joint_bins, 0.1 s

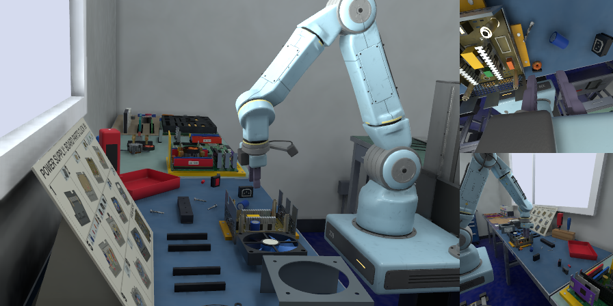R joints 1 18 3 126 -29 51 -4, 419 -19 95, -12 -17 -98, 9 -98 16, 30. Torso joints 458. Base. Camera 693 1067 411, -18 -96 -21, -98 17 6

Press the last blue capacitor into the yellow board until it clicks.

125 129 124 126 127 130 142 105 128 128 128 128
